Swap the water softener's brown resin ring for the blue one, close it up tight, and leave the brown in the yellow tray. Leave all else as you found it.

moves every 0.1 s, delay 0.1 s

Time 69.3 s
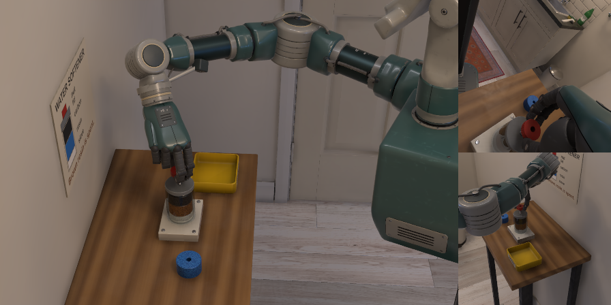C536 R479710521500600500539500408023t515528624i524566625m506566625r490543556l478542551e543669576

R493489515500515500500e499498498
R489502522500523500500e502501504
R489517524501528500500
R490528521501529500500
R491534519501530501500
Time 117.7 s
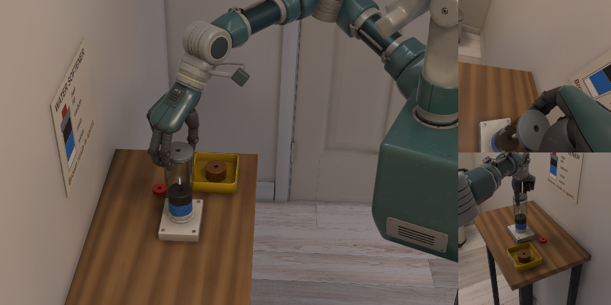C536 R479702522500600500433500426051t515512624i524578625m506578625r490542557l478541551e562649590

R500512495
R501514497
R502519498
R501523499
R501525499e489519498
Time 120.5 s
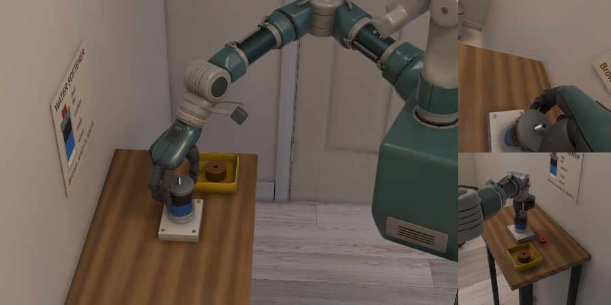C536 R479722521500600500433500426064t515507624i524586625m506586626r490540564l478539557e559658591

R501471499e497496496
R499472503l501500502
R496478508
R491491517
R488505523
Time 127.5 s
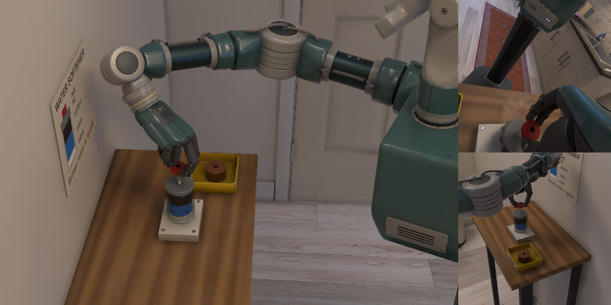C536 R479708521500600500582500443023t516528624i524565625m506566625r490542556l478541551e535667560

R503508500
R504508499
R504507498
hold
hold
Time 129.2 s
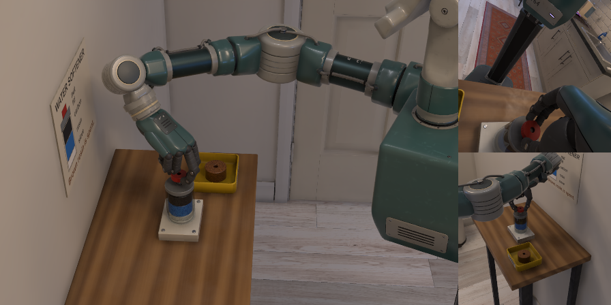C536 R480713521500600500582500443023t515528624i524565625m506566625r490542556l478541551e535669561

R503504499500506500500
R502503500500512501500
R502503500500521501500t503518494i498490497r500501500l500501500
R502502499500531501500e506505515
R501502500501543500500t503519494m500490496
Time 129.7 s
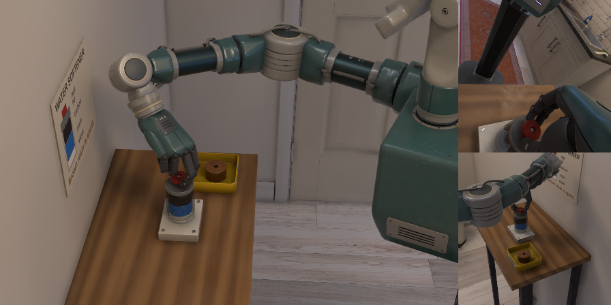C536 R480714521500600500568500426023t515528624i524565625m506567625r490542556l478542551e537671566

R501502500501551500500t503520494i498489497e523504534
R501503500500555501500t503520494e527500536
R501502500500556501500
R501502499500556501500e525487524
R501502499500554500500e522472514
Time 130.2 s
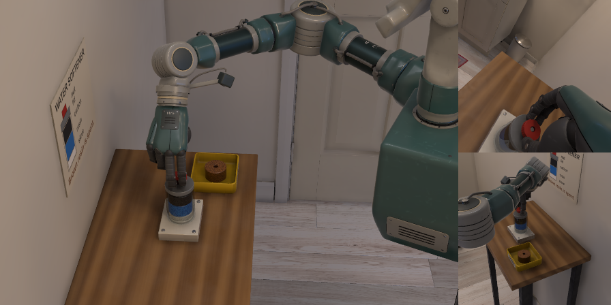C536 R480714522500600500482500402023t516529624i524566625m507567625r490543556l478542551e551667586

R501502499500548500500
R501502499501543500500e508463493
R501503499501540500500
R502503499501538500500
R502503499501537500500
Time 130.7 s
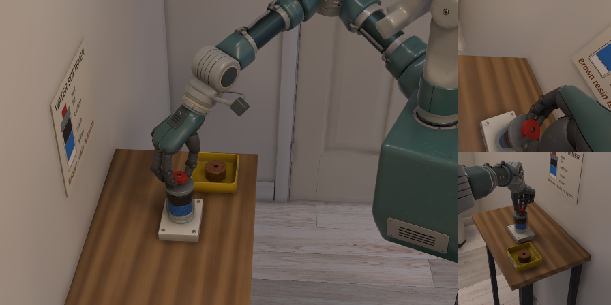C536 R480714522500600500416500446023t517529624i524566625m507566624r490543556l478542551e562645588

R502503499501537500500e488483477
R501503499502541500500e481505486
R501503500501546500500
R501503500501550500500
R501502500502554500500
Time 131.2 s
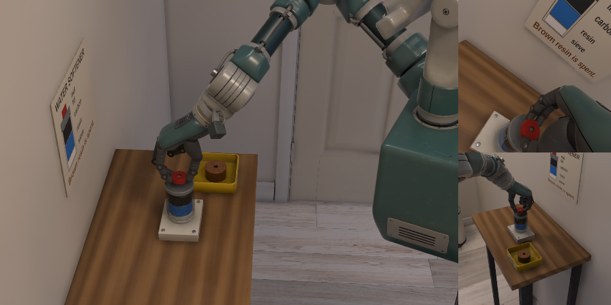C536 R480714522500600499401500516023t518528624i524566625m507565624r490543556l478542551e559634577

R500502500502556499500t499521493i498488496m499492497
R500502500501557500500e467508455
R500502500501556500500i498490497m500494498e466524465
R501501500501556500500e463547480
R501501501501556500500e462565489
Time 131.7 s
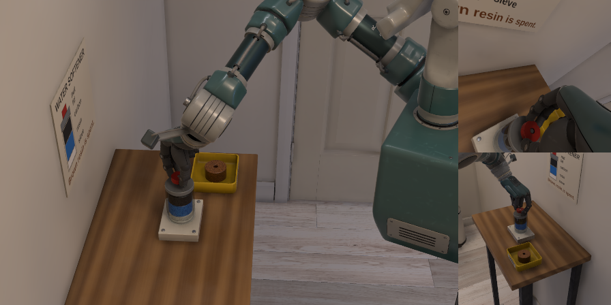C536 R479714521499600500460500592023t515527624i524564625m506565624r490543556l478542551e546633556

R501501501501557500500e466569488
R502502501501550500500
R503502501501539500500t506522494i499493498m499492497e487519477
R503501500500525500500
R502501500500512500500t507521494m500493498e495506487
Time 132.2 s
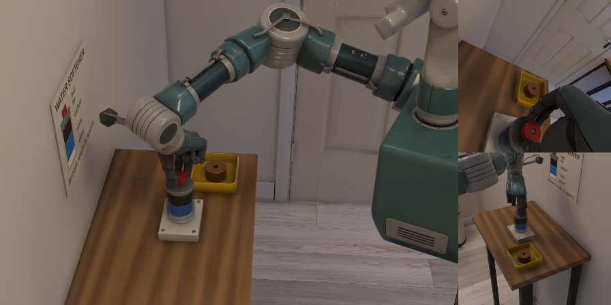C536 R479714521500600500542500591023t513527624i524563625m506565625r490543556l478542551e534654550

Rt505520494
Rt505519495
Rt504518495i498493498m500493498
R502501500500499500500t502509498i499497499m500497499
R502501500500497500500t500501500i501500500m499500500
R503502499500489500500t500499500i501501500m500501500
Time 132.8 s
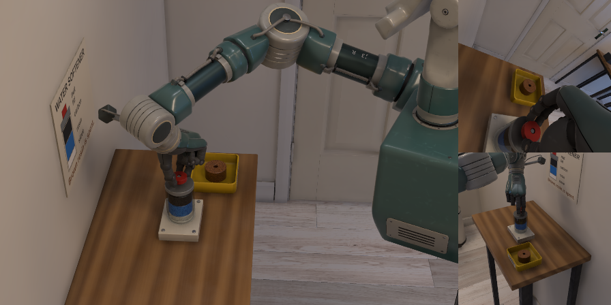C536 R479714521500600500546500589024t514526624i524565625m506566625r490543556l478542551e534653548

R502502499500480500500t500499500i500502500m500502500e499512508
R502501499500466500500t500499500i500503500m501503500e502514519
R502501499499454500500t500497500i500503500m500504500
R503500499499446500500t500495499i500506500m500505500r500499504l500500502e514492529
R503499499500444500500l501498505
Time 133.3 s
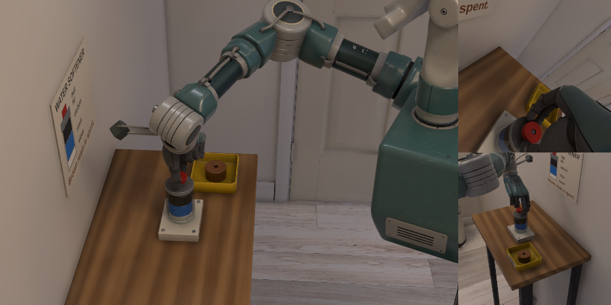C536 R479714521500600500490500600032t515522625i524568625m506570625r490543556l478542551e536653556

R503500498500443500500t500498500r500497504l500499503
R502501498499443500500t500500501r500499505l501498505
R501501498499444500500r500499505
R502500498499444500500r500500504
R502501498499445500500l500500502e526521539
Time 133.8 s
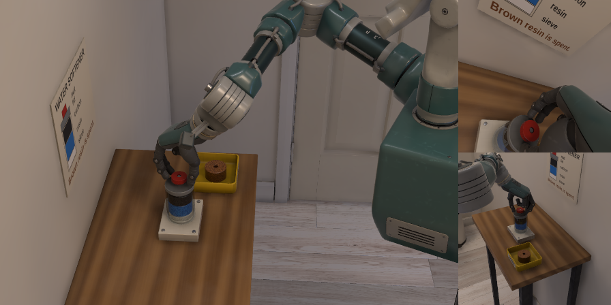C536 R480714521500600501409500542038t515520625i524572625m506573625r490540564l479539558e548651577

R501500499499448500500r500500501
R501501498499452500500
R500501498499455500500
R500501498499457500500
R500501498499458500500e495529503
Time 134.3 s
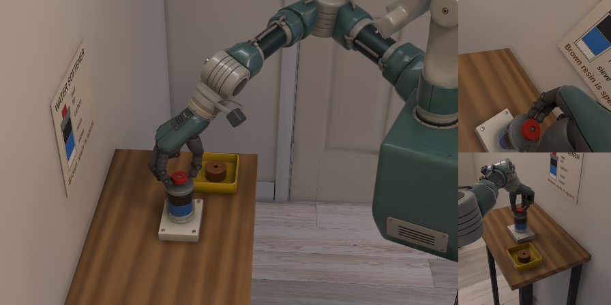C536 R480714522500600501411501455038t515520625i524572625m506573625r490540566l478539559e560659592

R501501498499458500500e488529496
R501500498499457500500
R501500498500453500500
R501501499500449500500e466528471
R501501498500445500500
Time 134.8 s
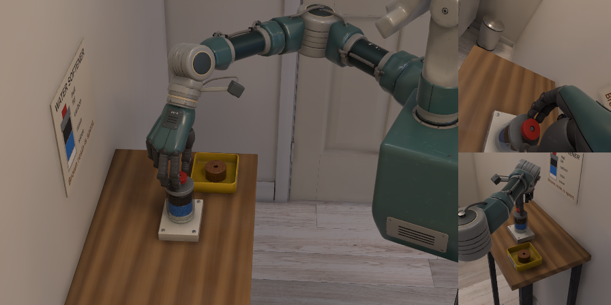C536 R480714522500600501470501405038t515520625i524572625m506573625r490540566l478539559e556671591

R501500498500444500500
R502501497500443500500
R503501497500443500500e460497437
R504500497500452499500
R503499499501464500500e475488450
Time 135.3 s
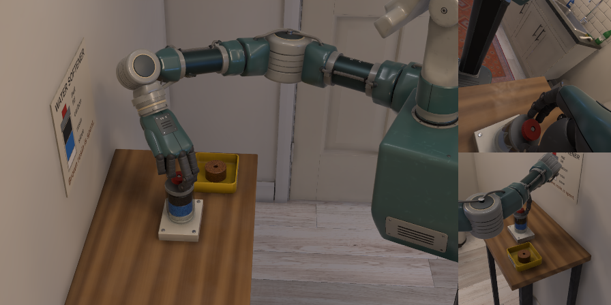C536 R479715521500600499565499424038t515520625i524572625m506573625r490540566l478539559e539676571

R503500500502479500500
R503500500502491500500
R503501499501498500500
R503502499
hold
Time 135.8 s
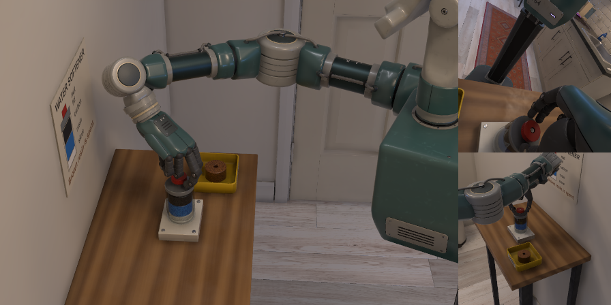C536 R480714521501600500583499444038t515520625i524572625m506573625r490540566l478539559e534672561

Rt500504499i499499500m500499500
Rt500507499i499496500m500495500
R503501499500501500500
R503501499500502500500i500496500m500495500
R503501498500503501500t500498500i500496500m500496500
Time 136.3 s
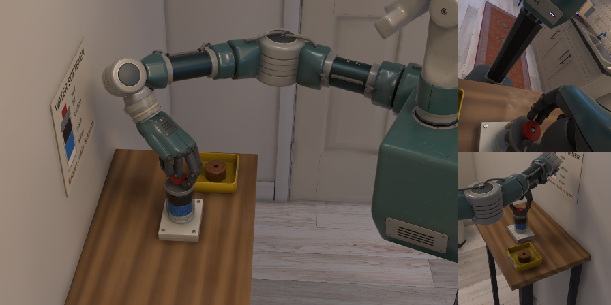C536 R480714521501600500582499443028t514526624i523569625m506569625r490540566l478539559e535672562

R503501498501506501500t502511497i500495499m500494498r500500499l501500499
R502501498500509500500t504530489i499487496m499487494r500500497l501500498
R502501499500517500500t506544478i498480492m499480490l501500497e498504499
R502501498500527500500t505541481i497481493r500500497
R502500498501539501500t504539482r500500497l500500498
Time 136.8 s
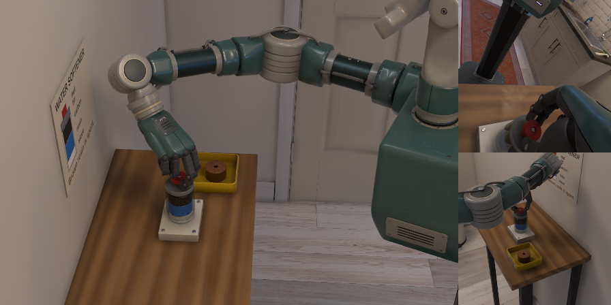C536 R480714522500600500569500427022t515529623i525565624m506567625r490540563l479539557e536672566

R501500498501549501500t503531487i497486495m499483493r500500497l500500498e519504531
R501500498500554501500t502524492i498490497m500488496r500500497l500500498
R500500498500556501500t501519494i499492498m500490497r500501497l501501498e526495531
R500501498500555501500t501517495i499493498m501491497l501501498
R500501498500554501500t500515496i499493499m500491497r500501497l500501498e523478518
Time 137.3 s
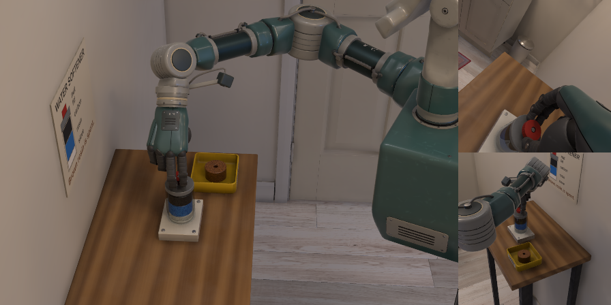C536 R480714521500600501484501401023t515528624i524566625m506567625r490540559l479540554e551670586

R500501498500549500500t500516496l500500498e516468507
R501501499500543500500t501518495i498493498r500501498l500501498
R501501499500539500500l500501499
R501501499500538500500t501515496i498494498m500492497r500502499e499468485
R501501499500538500500t501517495i499492498m500491497
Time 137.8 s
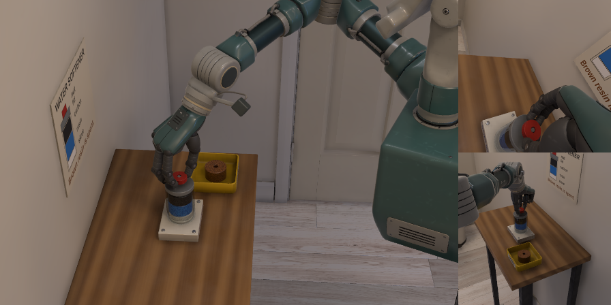C536 R480714521500600500418500443024t515528624i524566625m506567625r490542556l478542551e562651590

R501501499501538500500t501519494i499491497m499489496e488488482
R501501499501542499500t501520494r499501500e480512489
R500501499501547500500e473516485
R500501500501552500500t501520493i498490497
R500501500501555500500t501522493m500489496e468498461
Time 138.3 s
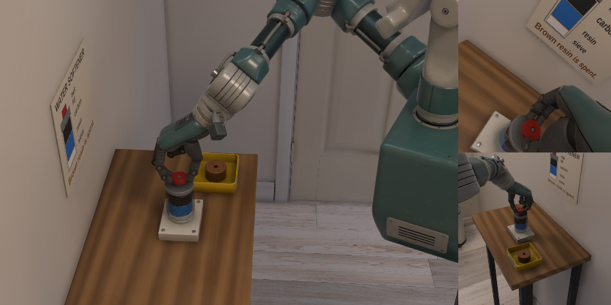C536 R480714521500600500401500516023t516528624i524566625m506566625r490543556l478542551e557642582

R500501500501556500500
R501501501501556500500t500523492e469504455
R501501501501556499500t500523492
R501500500501556499500t500522493i498492498m499491496e469528465
R501500500500556500500e468551477
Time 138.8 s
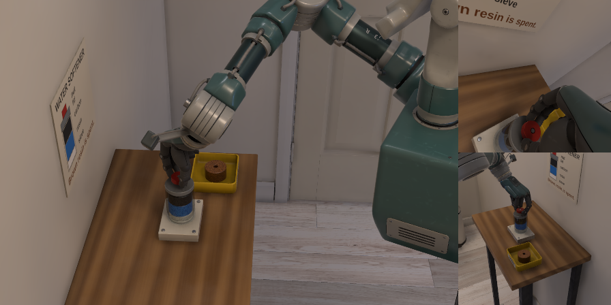C536 R479714521499600500460499592023t515527624i524564624m507566625r490543556l478542551e544640560

R502500501500556500500t502521494i499494499m500491497e472554480
R504500501500550499500t504520494e480535476
R504501500500539499500t504519495i500496499m500492497e488512474
R504500499500525499500t504517495e494503479
Rt504515496i499497499m499493497e496504487
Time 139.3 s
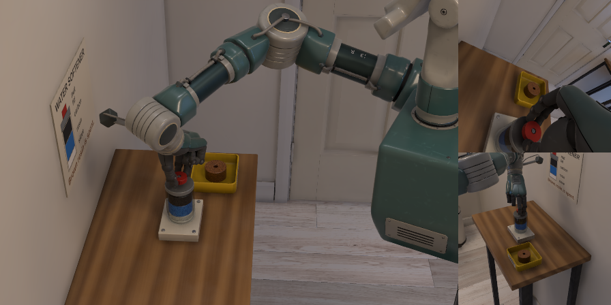C536 R479714521500600501542499591024t513527624i524564625m507566625r490543556l478542551e534654550

R503500500499503500500t503514496i499497499m500494497
Rm500494498
Rt502515496i499496499
R503501499499498499500t501508498i500498499m500497499
R503501499499497499500t501500500i500501500m499500500
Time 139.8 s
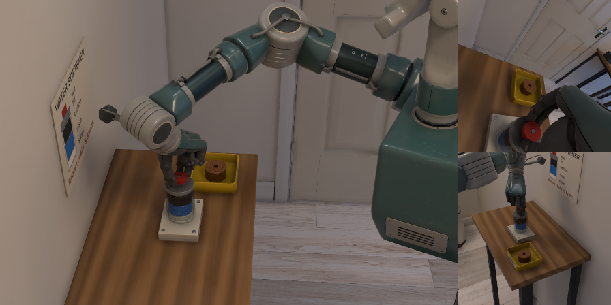C536 R479714521499600501547499588024t514527624i523565625m507566625r490543556l478542551e534653548

R503501499499490499500t500499500m500501500e497513502
R503501499499479499500t500499500i500502500m500502500e498516509
R502502499499466500500t500499500i500502500m500503500
R502502499499453500500t499498500i500504500m500504500e507505525
R502500499499446500500t500496500i500505500m500504500r500500503l500500502e513495530
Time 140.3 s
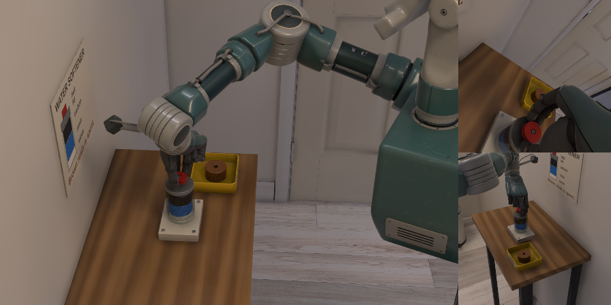C536 R479714522500600500510500599030t515523624i524567625m506569625r490543556l478542551e535654553

R503501498500444500500m500503500r500498506l500499503
R502500498500444500500t500498500i500503500r500499504l501498506e521496538
R502500498499443500500t501500500r500498505l500499504
R502500499499443500500r500499504l500500503e526510544
R502501498499444500500t500501500r500498503l500500502
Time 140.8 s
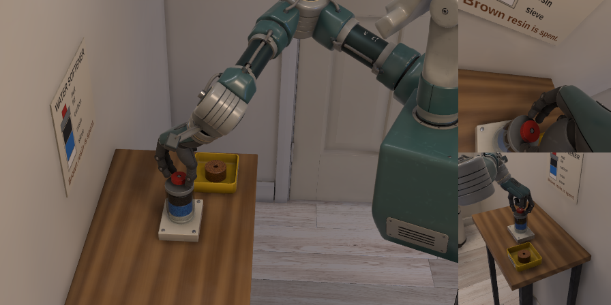C536 R480714521500600500420500560038t515520624i524573625m506573625r490541562l478540557e546649572

R502501498500446500500r500500502
R501501498499448500500r500500502e521524531
R501500498499451500500l501500501
R500500498499456500500
R500501498499459500500l500499501e502524509
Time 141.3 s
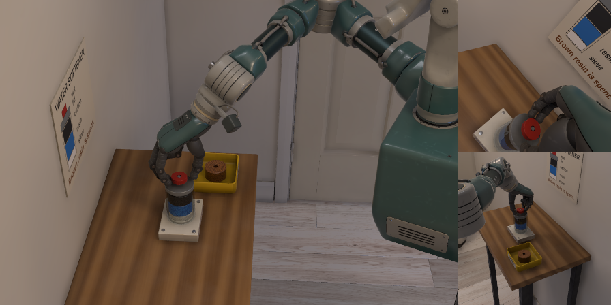C536 R480714521500600501405500469037t515521624i524573625m506573625r490540566l479540559e559656590

R500501499499459500500l500499501
R500500499499459500500
R501501498499458500500
R501501498500454500500
R501501498500449500500e468528473
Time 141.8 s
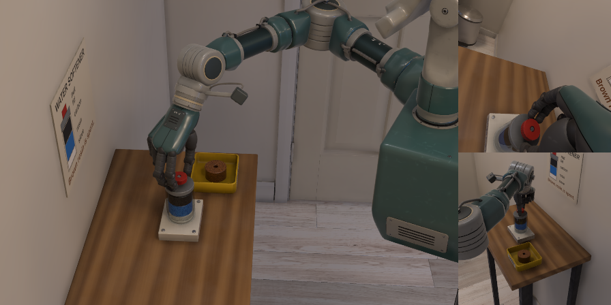C536 R479714522500600500451500413037t515521624i524573625m506573625r490540566l478539560e558668593

R501500497500445500500
R502500497500443500500
R502501498500443500500
R503501498500443500500e460498438
R503500498501451500500
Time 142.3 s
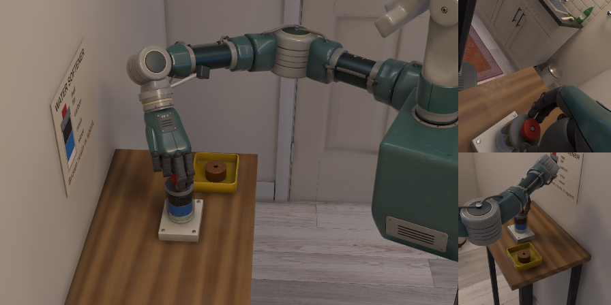C536 R479715521500600499547499412037t515521624i524573625m506573625r490540566l478539560e543676576

R503499498501462500500e476489449
R503500499501477500500
hold
hold
R503501499501500500500
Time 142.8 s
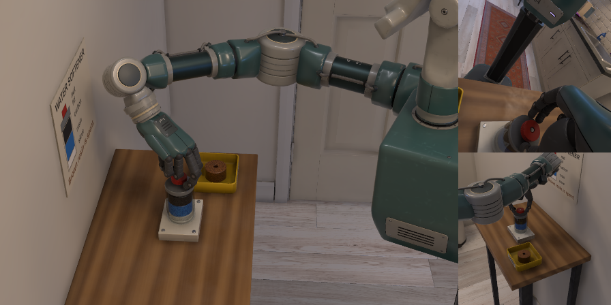C536 R480714521500600499582499443037t515521624i524573625m506573625r490540566l478539560e535671562

Rt500501500m500499500
Rt500505500i500496500m500495500
R503501499501501500500
R503501499501502500500t500505500m500495500
R503501499500503501500t500504500i500496500m500496500
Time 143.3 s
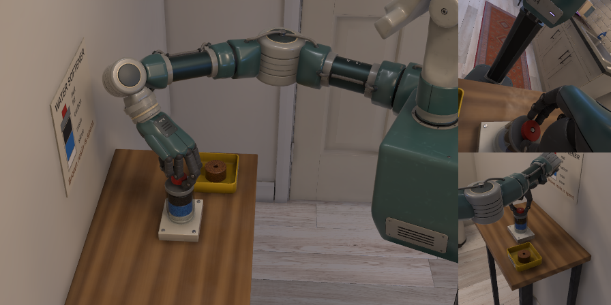C536 R480714521501600500582500443029t515525624i524569625m506568625r490540566l478539560e535671562

R503501499500505501500m500499500
R503501499500508500500t500499500i500496501
R502501499500516500500t501513497i499497499m500493497r500500499l501500499
R502502499500526500500t503528490i499490496m499486494r500500497l501500497e505505510
R502502499501538501500t503526491
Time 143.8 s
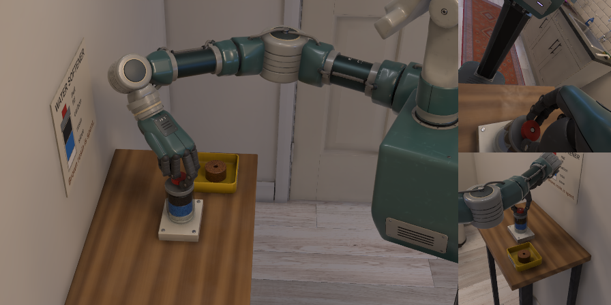C536 R480714521500600500570500428024t514527624i523566625m506566625r490540566l479539559e536672566

R502501499501548501500t503521493i499492498m500490496r500500497l501500497
R502500498500554500500t503522493i498491498m500488496r500500497l501500497e524504534
R501500498500556500500t504524491i498490497
R501501498500555501500t504524492r500500497l500500498e526487526
R501501498500554501500t503521493i499491497m500489496r500501497l500500498
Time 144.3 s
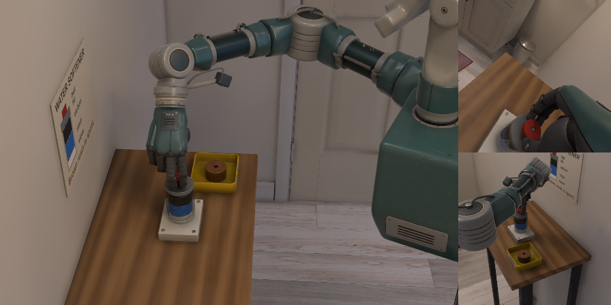C536 R480714522501600500486501401022t515529624i524566625m506566625r490540561l479539555e550670586

R501500498500549501500t502520494l500501498e517469508
R501501498500543500500t502519494i499492498m500490497r500501497l500501498
R501501498501540500500t502517495i498493498m500491497
R501501498501539500500t501511497i499496499m500494498r500501498l500501499e498466483
R501501498500538500500l500501499
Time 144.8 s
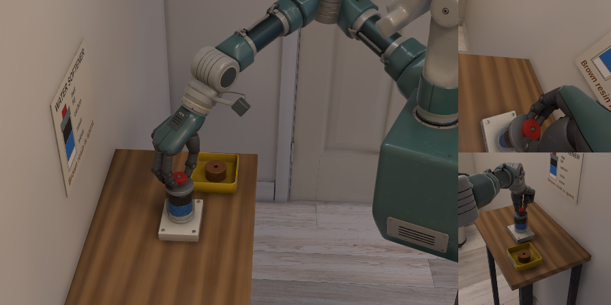C536 R480714522500600500418500442023t516529624i524567625m506566625r490541557l479540552e562650590

R501501498500537500500t500512497i499495499r500501499l500501499e489486482
R501501498500541500500t500513496m500493498r499501499e482509489
R501501499500547500500t500514496i499494499l500501500e475515486
R501501499500552500500t501515495
R500501499501554499500t501518495i499492498m500491497r500501500
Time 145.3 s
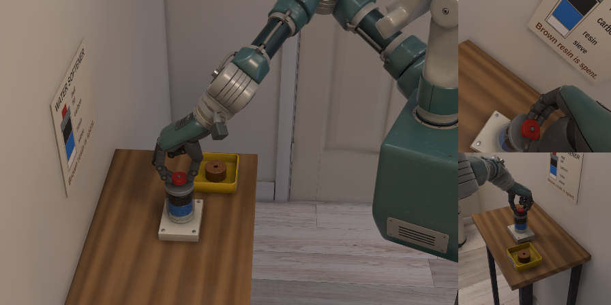C536 R480714521500600499401500514023t516528624i524567625m506566625r490542556l478542551e558641582

R500501499501555499500t501520494i498491498e468499456
R500501500501556500500t501521493m500491496
R501500500501556500500i498493498m500492497
R500500500501556500500t501519494i499494498m500493497e468532468
R500500500500556500500t501518495m500493498e467554479
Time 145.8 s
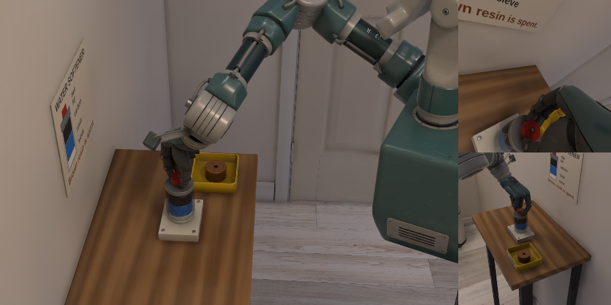C536 R479714521499600500458499591023t515527624i523565625m506565625r490543556l478542551e544639560

R501500500500556500500i499495499m500493498e470561482
R502501501500551499500t504517495e480536476
R503501500500540499500t504516495i499496498m500493497e489509473
R503500500500526500500t504515496i500497499m500494498e494501479
R502500500499512500500t503514497
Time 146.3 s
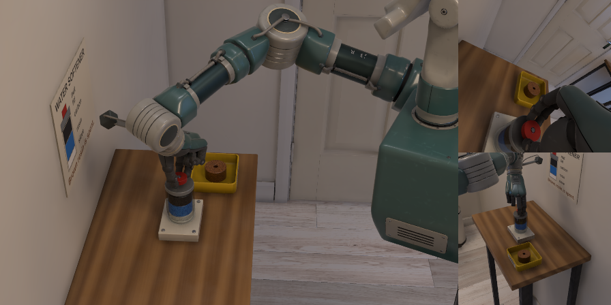C536 R479714521500600501541499591023t514528624i523566625m506566625r490543556l478542551e534654550

R502500501t503518495i499494498m500492497
Rt503519494i499493498m500491496
hold
Rt502510498i499497500m500496499
R502501501499497500500t500499500i500501500m500500501
R502501501499490500500i500501500m500501500e497511502
R502502500499480500500t500499500i500502500m500502500e498514508
